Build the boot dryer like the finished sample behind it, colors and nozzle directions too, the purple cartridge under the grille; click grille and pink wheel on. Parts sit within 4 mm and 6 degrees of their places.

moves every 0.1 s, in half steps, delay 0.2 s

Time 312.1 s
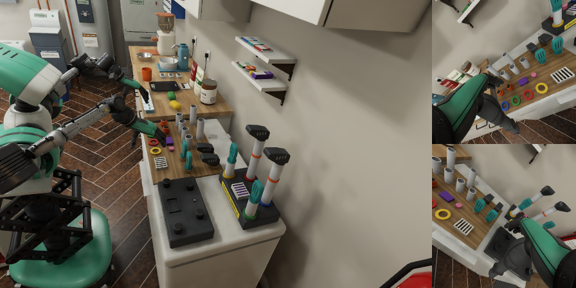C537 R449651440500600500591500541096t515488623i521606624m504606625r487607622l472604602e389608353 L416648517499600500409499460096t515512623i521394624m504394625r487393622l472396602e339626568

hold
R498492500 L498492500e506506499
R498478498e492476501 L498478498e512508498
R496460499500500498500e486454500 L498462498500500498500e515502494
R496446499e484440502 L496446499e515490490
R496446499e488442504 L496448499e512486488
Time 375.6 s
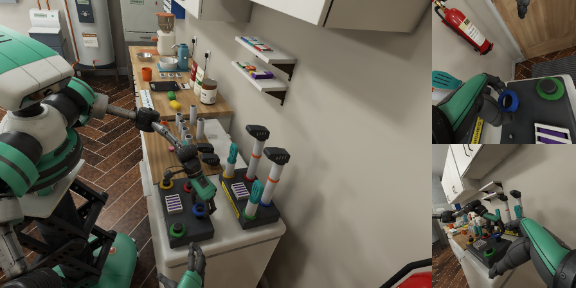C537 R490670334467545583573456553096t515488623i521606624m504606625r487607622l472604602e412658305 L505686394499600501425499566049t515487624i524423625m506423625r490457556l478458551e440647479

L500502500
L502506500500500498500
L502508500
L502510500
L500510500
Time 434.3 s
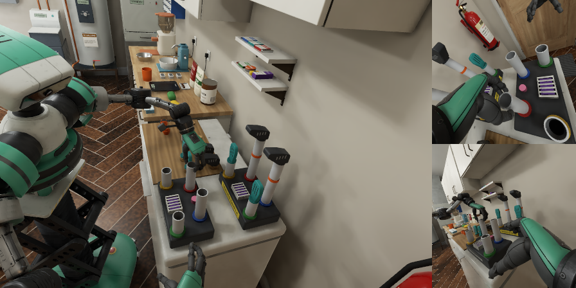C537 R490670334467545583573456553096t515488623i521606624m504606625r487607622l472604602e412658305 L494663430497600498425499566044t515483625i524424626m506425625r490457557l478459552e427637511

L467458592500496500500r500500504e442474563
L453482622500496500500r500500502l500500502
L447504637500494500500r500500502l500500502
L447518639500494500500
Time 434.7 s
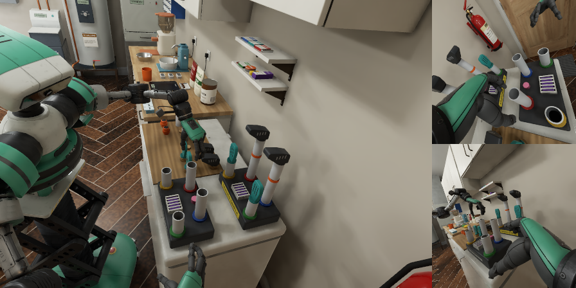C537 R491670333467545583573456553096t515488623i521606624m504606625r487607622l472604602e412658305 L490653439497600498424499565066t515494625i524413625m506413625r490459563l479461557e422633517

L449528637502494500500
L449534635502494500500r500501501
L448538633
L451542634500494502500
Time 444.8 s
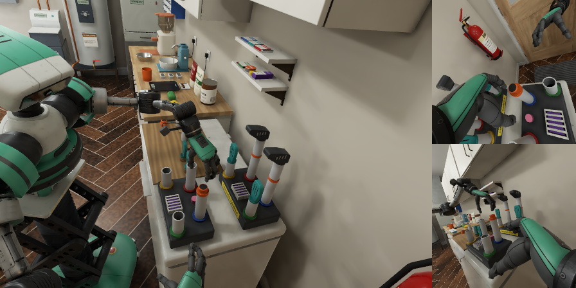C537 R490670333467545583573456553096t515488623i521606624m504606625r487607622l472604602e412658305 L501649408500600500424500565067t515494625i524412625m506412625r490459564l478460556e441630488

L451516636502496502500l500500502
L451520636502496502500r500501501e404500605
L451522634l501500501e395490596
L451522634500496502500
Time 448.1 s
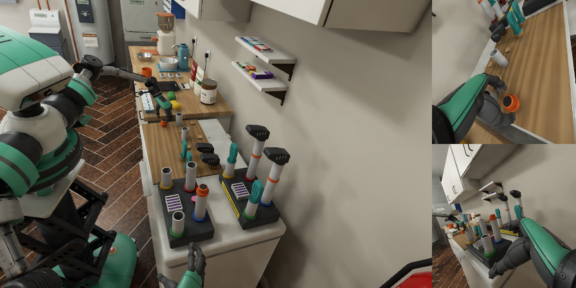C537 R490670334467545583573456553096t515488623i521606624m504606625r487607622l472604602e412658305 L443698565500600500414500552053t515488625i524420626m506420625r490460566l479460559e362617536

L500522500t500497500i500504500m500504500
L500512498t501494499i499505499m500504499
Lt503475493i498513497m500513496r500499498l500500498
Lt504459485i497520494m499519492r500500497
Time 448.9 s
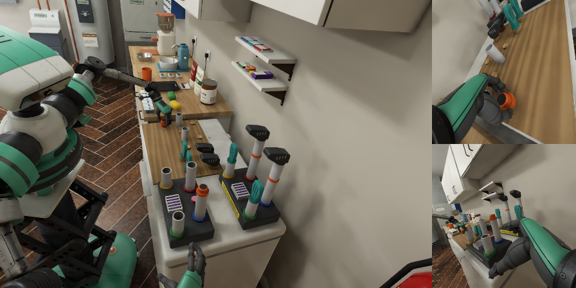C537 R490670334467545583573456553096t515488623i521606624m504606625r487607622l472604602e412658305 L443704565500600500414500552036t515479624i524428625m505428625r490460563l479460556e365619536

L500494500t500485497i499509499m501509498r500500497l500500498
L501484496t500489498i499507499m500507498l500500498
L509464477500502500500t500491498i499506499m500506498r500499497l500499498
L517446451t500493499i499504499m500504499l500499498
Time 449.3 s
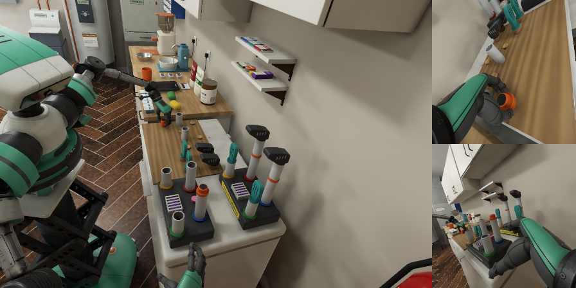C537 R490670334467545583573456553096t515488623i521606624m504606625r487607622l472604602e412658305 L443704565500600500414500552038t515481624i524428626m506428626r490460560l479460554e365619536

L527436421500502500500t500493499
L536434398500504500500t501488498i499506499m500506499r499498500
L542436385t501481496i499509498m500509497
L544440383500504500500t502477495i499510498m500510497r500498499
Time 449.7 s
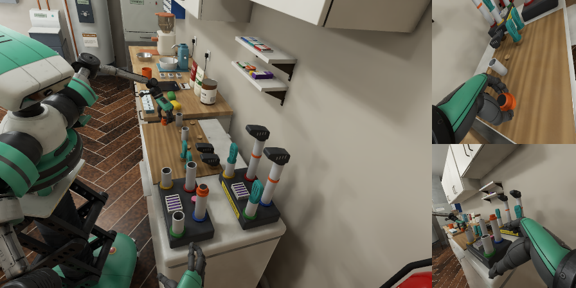C537 R490670334467545583573456553096t515488623i521606624m504606625r487607622l472604602e412658305 L447693554500600500415500553039t515482624i524428625m506428625r490459557l479459552e360615535

L543446381500506500500i499511498m500511497
L543448379498506500500l500499499
L543450379498504500500t501480496i498510498m500510497
L543450379498504500500t501482496i498509498m500509497
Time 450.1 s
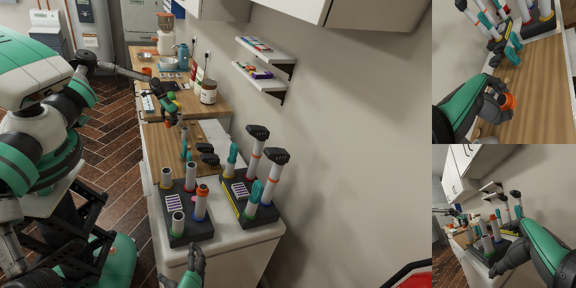C537 R490670334467545583573456553096t515488623i521606624m504606625r487607622l472604602e412658305 L456681529500600501417499556037t515481624i525429626m506428625r490457557l478459552e358611534

L545452378498506500500t501484497i498508498m500508497
L545452378t501485498i499507499m500507498r499500499
L545454378500504498500t501486498
L545456376500504498500
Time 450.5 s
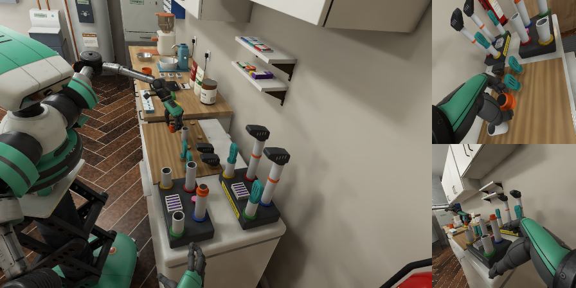C537 R490670334467545583573456553096t515488623i521606624m504606625r487607622l472604602e412658305 L466671504499600500419499559038t515481624i524429626m506428625r490457556l478458551e365612536

L545458376498506500500t501486498
L545458376498506500500t501488498i499506498m500506498
L545458376t501490499i499505499m500505499e617550471
L545462376500504498500i499504499
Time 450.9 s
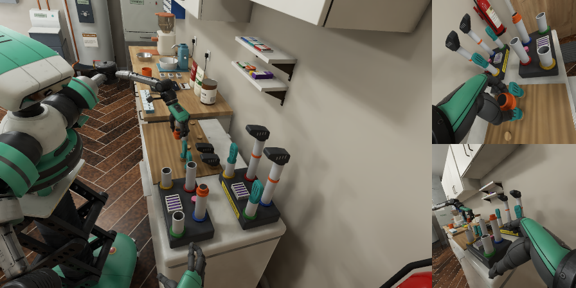C537 R490670334467545583573456553096t515488623i521606624m504606625r487607622l472604602e412658305 L474663482500600500421499561038t515482625i524429626m506428625r489457556l478458551e382621536

L545464374500504498500t501487498i499505499m500506498
L544468372498504500500i499506499
L545472374498504500500
L542480383500504498500t500488498
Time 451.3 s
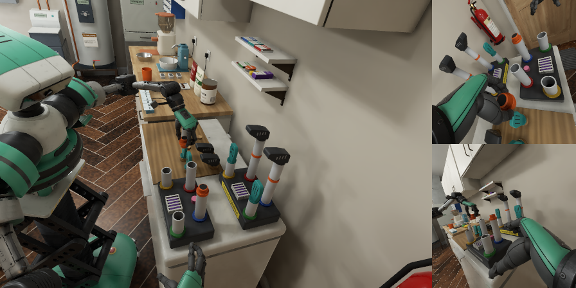C537 R490670334467545583573456553096t515488623i521606624m504606625r487607622l472604602e412658305 L485655454500600500423500564038t515482625i524429626m506428625r489457556l478458551e406630528

L531496407
L521510434500502498500
L510516468e516500482
L503512492
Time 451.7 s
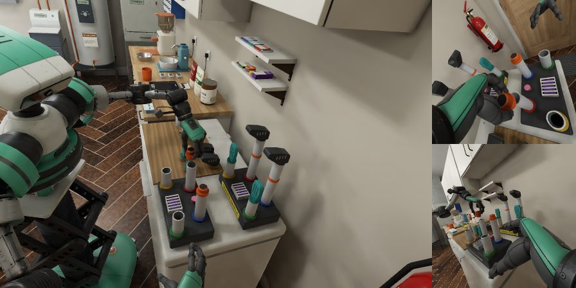C537 R491670333467545583573456553096t515488623i521606624m504606625r487607622l472604602e412658305 L493652432500600500425500566038t515482625i524429626m506428625r489457556l478458551e426633513

L500506502
hold
L500502500
L500500500
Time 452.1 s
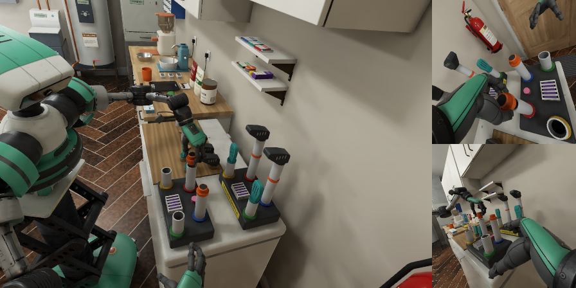C537 R490670334467545583573456553096t515488623i521606624m504606625r487607622l472604602e412658305 L493654429500600500425500566038t515482625i524429626m506428625r489457556l478458551e428633510

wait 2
L500500500
L502504500
L502510500
L500512500
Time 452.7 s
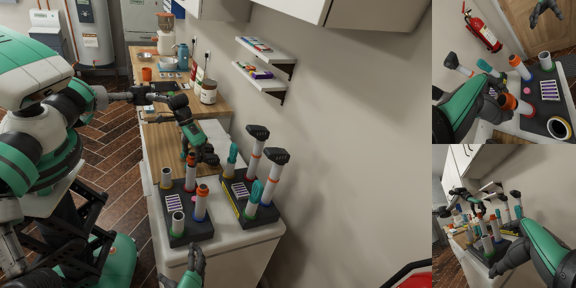C537 R490670334467545583573456553096t515488623i521606624m504606625r487607622l472604602e412658305 L494655429500600500425500566038t515482625i524429626m506428625r489457556l478458551e428633510

L500510500
L500510500
L500510500
L500510500
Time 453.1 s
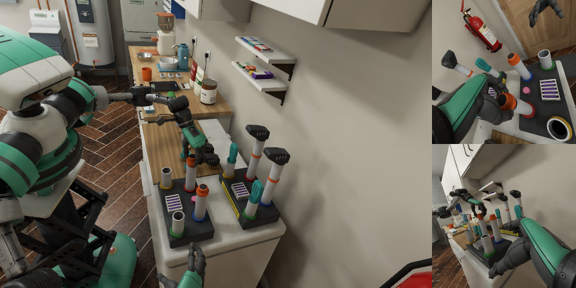C537 R490670334467545583573456553096t515488623i521606624m504606625r487607622l472604602e412658305 L494657429500600500425500566038t515482625i524429626m506428625r489457556l478458551e428634510

L500510500
L500510500
L498510500
L498512500
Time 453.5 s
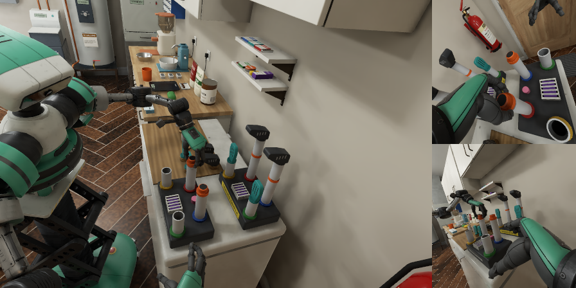C537 R490670334467545583573456553096t515488623i521606624m504606625r487607622l472604602e412658305 L494659429500600500425500566038t515482625i524429626m506428625r489457556l478458551e428635510

hold
L500504500
Lt501486498
hold
Lt501485497i499507498m500507498
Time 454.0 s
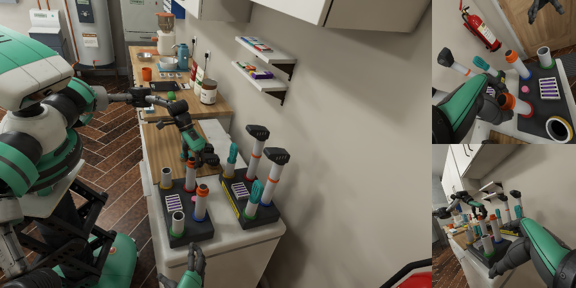C537 R490670334467545583573456553096t515488623i521606624m504606625r487607622l472604602e412658305 L494661429500600500425500566038t515482625i524429626m506428625r489457556l478458551e427636511

Lt501493499i500503499m500503499
L500500500t500501500i500500501m500501500
L500498500i500499500m500499500
L500498500t500501500i500498500m500498500
L500492500t500501500i500497500m500497500
L500482500t500503500i500497500m500497500
L498470500t500507500i499491500m500492500r500501504l500502503
L498460500t500509500i499489500m500489500l500501503
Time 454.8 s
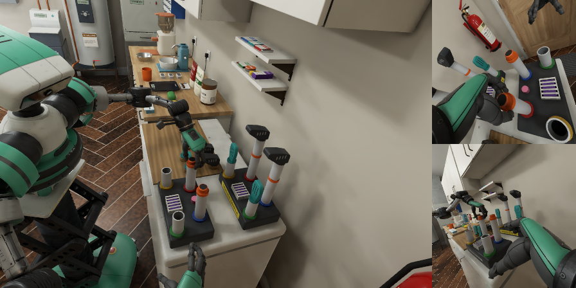C537 R490670334467545583573456553096t515488623i521606624m504606625r487607622l472604602e412658305 L494660429500600500425500566043t515484625i524426626m506426625r489457556l478458551e427636511

L498454514t500506500r500502507l501502506
L494454539500498500500l501500504
L484464575500494502500r500499503l500500503
L477478608500492500500r500500502l500500502
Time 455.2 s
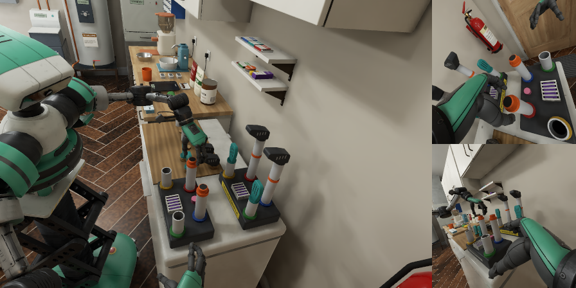C537 R490670334467545583573456553096t515488623i521606624m504606625r487607622l472604602e412658305 L494653430500600500425500566062t515492625i524416626m506415625r490459560l478460554e428633510

L474496629500492500500r500500502
L473508635500492500500e407484570
L475514633500492502500l501500501e402478563
L475518633500492502500r500501501
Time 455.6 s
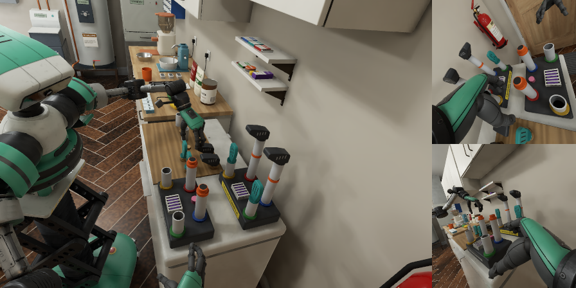C537 R490670334467545583573456553096t515488623i521606624m504606625r487607622l472604602e412658305 L490648450501600500422501562063t515493625i523415626m506414625r490459564l478460558e416631522

L475522633500490502500
L475524633502490502500l500501501
L474526631502490500500
L474528631500490500500
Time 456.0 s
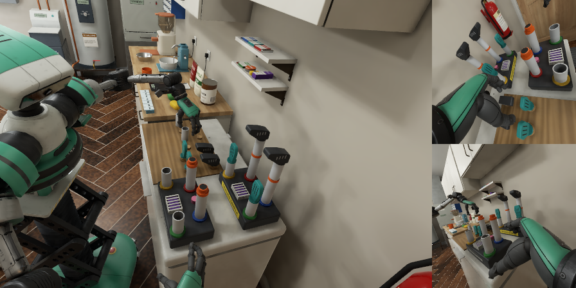C537 R490670334467545583573456553096t515488623i521606624m504606625r487607622l472604602e412658305 L484652477500600499418500557063t515493625i523415626m506414625r490460566l479460559e395626533

L474530631500490500500
L476532631500490500500
L476534631500490502500
L476536631500490502500e465488499
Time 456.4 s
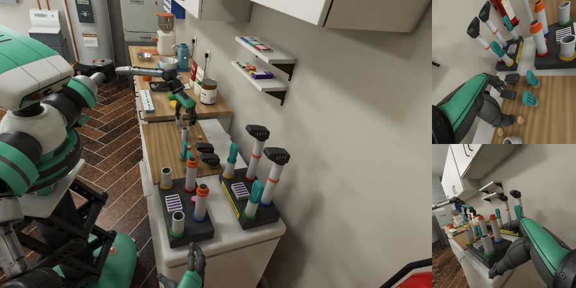C537 R490670334467545583573456553096t515488623i521606624m504606625r487607622l472604602e412658305 L479658504500600500414500551063t515493625i523415626m506414625r490460566l478461560e378618537

L476538629502490500500e476496499
L476540627502490500500
L476540627500490500500
L476546627500492502500
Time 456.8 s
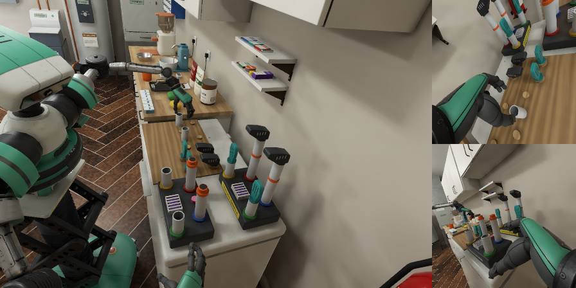C537 R490670334467545583573456553096t515488623i521606624m504606625r487607622l472604602e412659305 L474665531500600500411500545063t515493625i523415626m506414625r490460566l478461560e371615537

L477548622502492500500
L479552618502492500500
L480552600502494500500
L484548571
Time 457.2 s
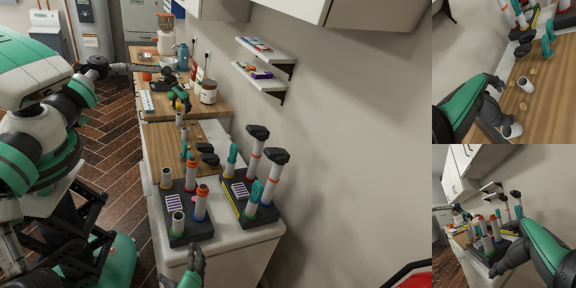C537 R490670334467545583573456553096t515488623i521606624m504606625r487607622l472604602e412658305 L469674557500600499408500539063t515493625i523415626m506414625r490460566l478461560e372617537

L492538540502498500500
L496524515
L500512502
hold
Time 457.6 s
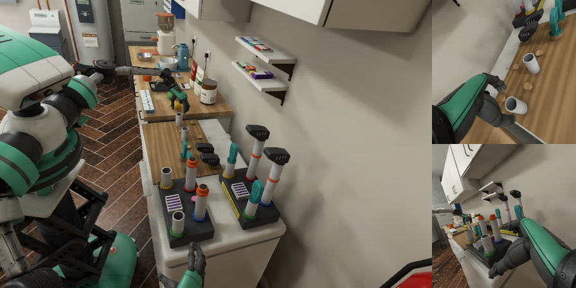C537 R490670334467545583573456553096t515488623i521606624m504606625r487607622l472604602e412658305 L466684573500600500407500537063t515493625i523415626m506414625r490460566l478461560e378621537

hold
hold
L500514500t500495500i500504500m500506500
L500530500t500490500i500509500m500511500
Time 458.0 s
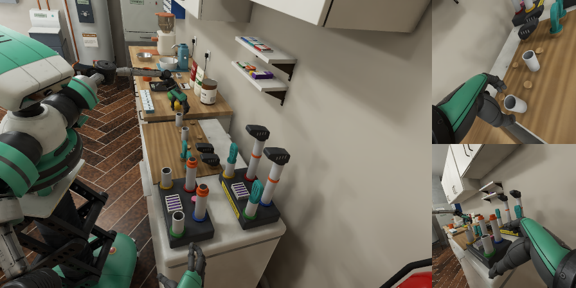C537 R490670334467545583573456553096t515488623i521606624m504606625r487607622l472604602e412658305 L466686573500600500407500536063t515493625i523415626m506414625r490460566l478461560e379622537

L500540498t500489500i500510500m500512500
L500540500t500490500i500511500m500511500
L500532500t500491500i500506500m500505500
L500522500t500497500i500506500m500504500
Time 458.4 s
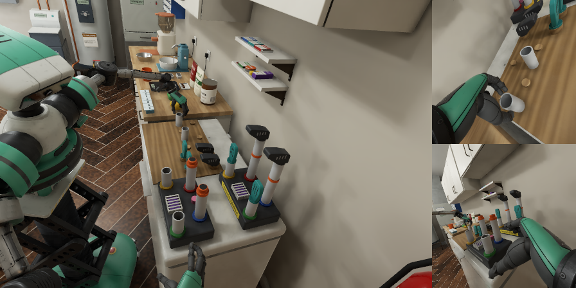C537 R490670334467545583573456553096t515488623i521606624m504606625r487607622l472604602e412658305 L466692573500600500407500536044t515483625i523424626m506425625r490460566l478461560e380623537

Lt501494499i500505499m500504499
L500504500t502476493i499514496m499513495r500499498l501499498
L498502500500500502500t504462485i498520493m499519492r500500497
Lt504466488i498518495m499516494l501500497
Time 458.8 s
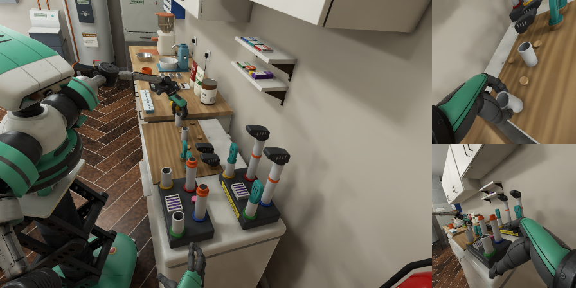C537 R490670334467545583573456553096t515488623i521606624m504606625r487607622l472604602e412658305 L466695573500600500407500536035t515479625i524429626m506430625r490460566l478461560e381624536

Lt504468489m500516494r500500497l501500497
L500500500t503476493i498514497m500513496r500500497
L500498500t502482495i498512497m501510497r500500497l500500498
L500482500t501488497i498508498m501507498r500500497l500500498
